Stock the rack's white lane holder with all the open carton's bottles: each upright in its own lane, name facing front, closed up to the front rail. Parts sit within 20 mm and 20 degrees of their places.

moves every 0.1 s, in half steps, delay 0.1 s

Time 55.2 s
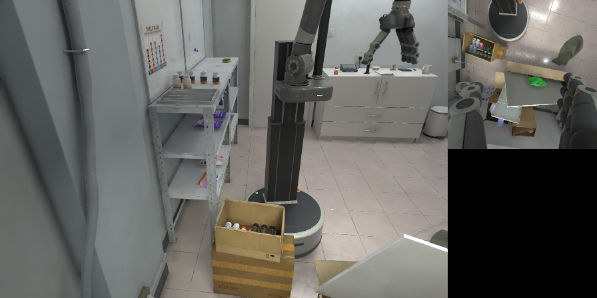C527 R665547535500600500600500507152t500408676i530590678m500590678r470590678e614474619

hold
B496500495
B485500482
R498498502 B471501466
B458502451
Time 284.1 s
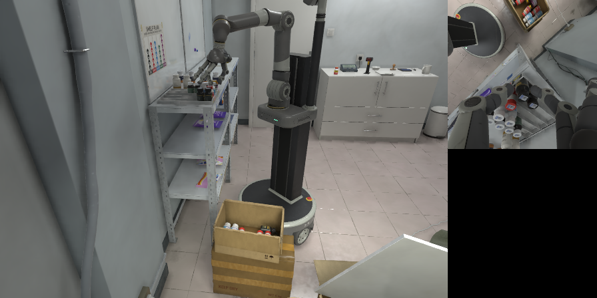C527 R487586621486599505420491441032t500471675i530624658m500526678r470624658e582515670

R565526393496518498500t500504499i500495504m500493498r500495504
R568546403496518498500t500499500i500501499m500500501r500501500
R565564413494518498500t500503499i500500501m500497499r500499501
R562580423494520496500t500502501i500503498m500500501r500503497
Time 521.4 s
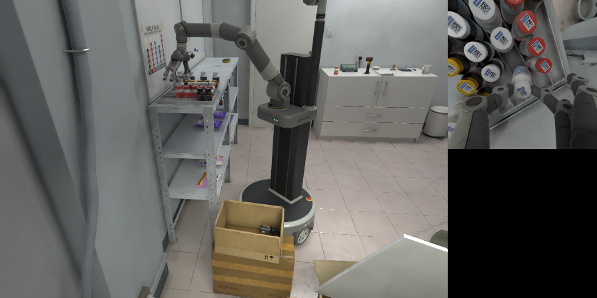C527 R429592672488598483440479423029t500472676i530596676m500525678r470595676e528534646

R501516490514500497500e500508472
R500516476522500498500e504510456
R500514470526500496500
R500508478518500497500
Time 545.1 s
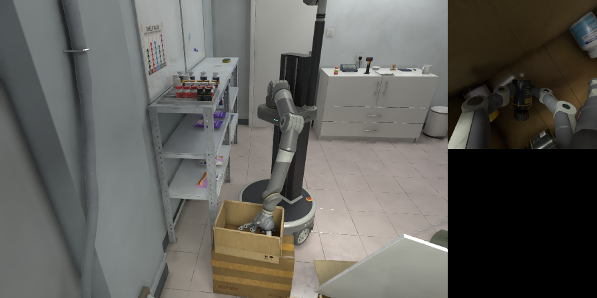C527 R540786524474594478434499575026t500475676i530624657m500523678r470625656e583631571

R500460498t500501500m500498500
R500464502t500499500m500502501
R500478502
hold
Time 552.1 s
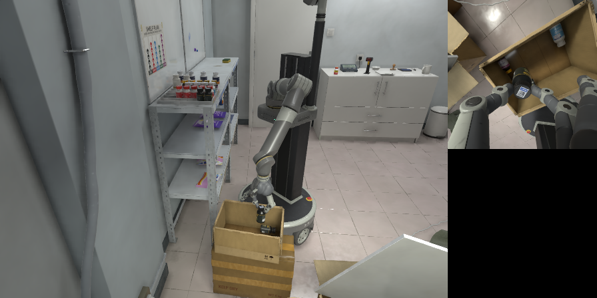C527 R543728527500600500431500572031t500472676i530611668m500526678r470611667e588584573

R491474509500490500500t500506498i500499501m500492497r500498501
R482446521502476500500t500508498i500493504m500488497r500493504
R471416532502466500500i500492505r500492505
R465400539502458500500t500508498i500492505r500492505
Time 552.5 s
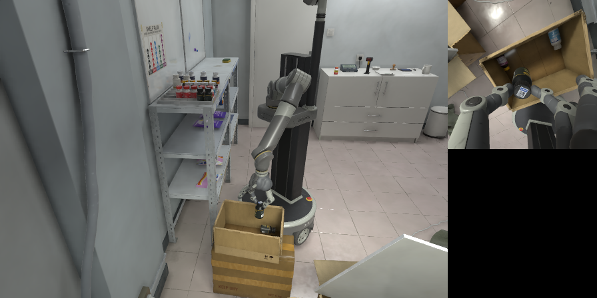C527 R540720530500600501422499563029t500472676i530607670m500525678r470607670e586579575

R461388541502452500500i500492504r500492504
R458384545504450498500m500488496r500493503
R458384547506450498500i500495502r500494503
R458384547506450500500i500496502
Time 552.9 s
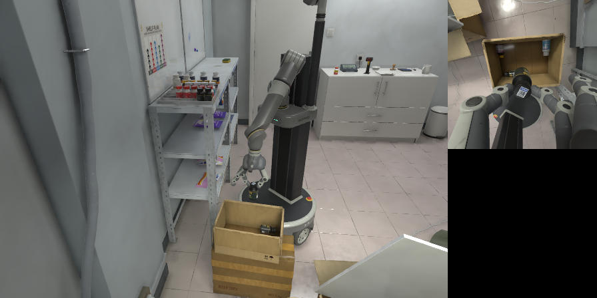C527 R531696540499600501405499532029t500473676i530598675m500525678r470598675e580558586

R458382545504450498500
R458380545504450498500
R458382545506450498500
R460384547506450498500
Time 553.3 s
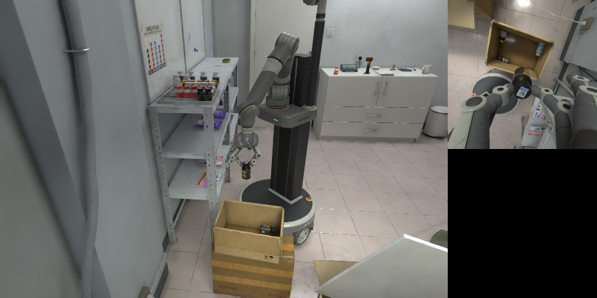C527 R523673548499600502400499498029t500473676i530595676m500525678r470595676e575540602

R460384547506450498500
R458382547506450498500
R458382545504450496500
R458382545504450496500e495470564
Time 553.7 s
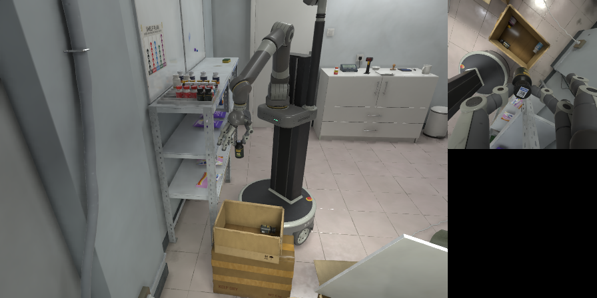C527 R514645560498600504410500457029t500473676i530595676m500525678r470595676e572528619

R458382547506450496500
R460382547506450496500
R458384549506450498500
R454388552506450496500
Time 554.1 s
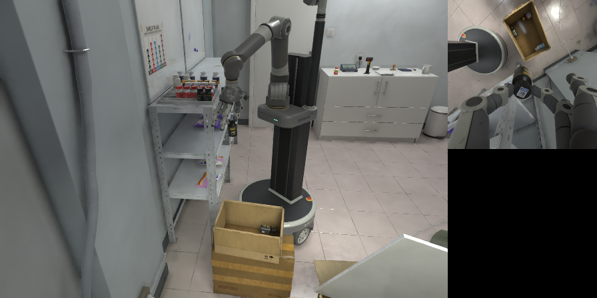C527 R506622569498600506429503429029t500473676i530595676m500525678r470595676e571522634

R449392556506450496500
R445396560506450496500
R440402567504450496500
R436408571504448494500
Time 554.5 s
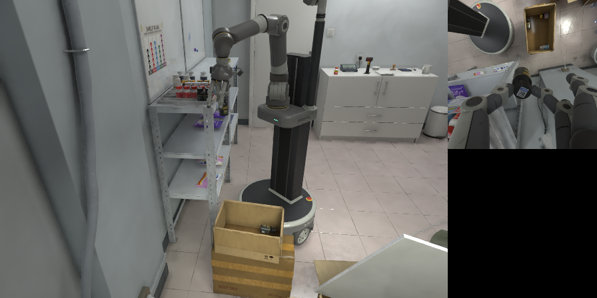C527 R495599582497600508461506408029t500473676i530595676m500525678r470595676e569519643

R432416577506448494500
R427426580506450496500
R423440584506450496500
R419450590506450494500
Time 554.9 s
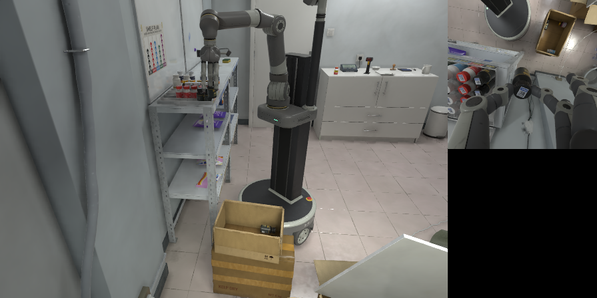C527 R478578601497600509504509401029t500473676i530595676m500525678r470595676e565519646

R414458591504452494500
R414466593504454496500
R420478594504458496500e449518488
R427492586504466498500
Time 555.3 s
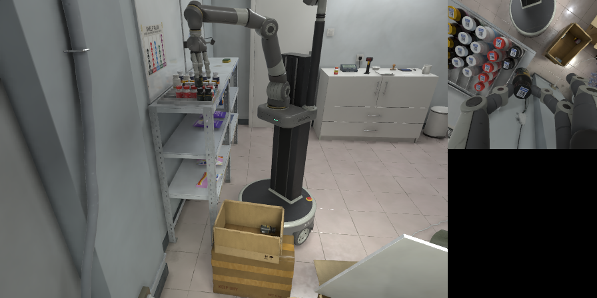C527 R460570621497599511540511409029t500473676i530595676m500525678r470595676e555522644

R443508566502478498500
R462516547502490500500
R482512525502496502500
hold
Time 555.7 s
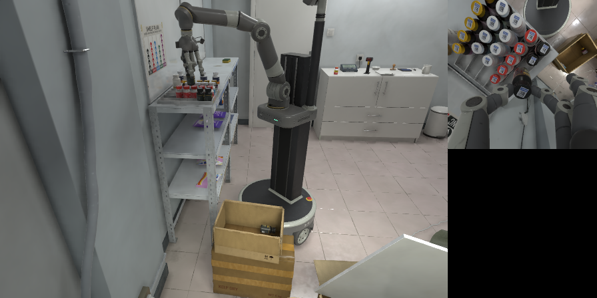C527 R449572635497599512553511416029t500473676i530595676m500525678r470595676e546525643

hold
hold
hold
hold
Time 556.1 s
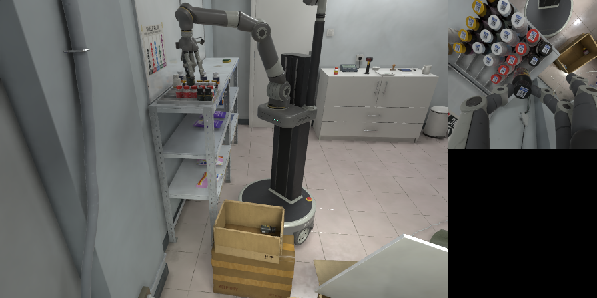C527 R449572635497599512553512416029t500473676i530595676m500525678r470595676e546525643

R500522500500500498500
R498548500500502494500
R498564500500502494500
R500566498
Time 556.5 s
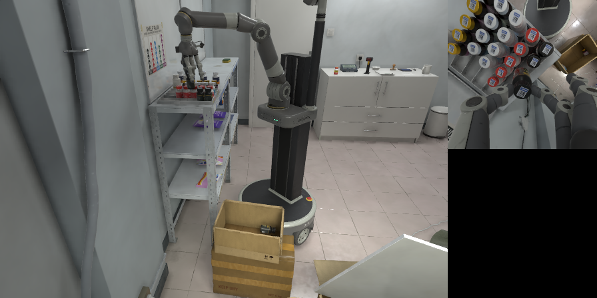C527 R449579635499599512552511416029t500473676i530595676m500525678r470595676e546525643

R502558500
R502548500
R500536500
R500522498
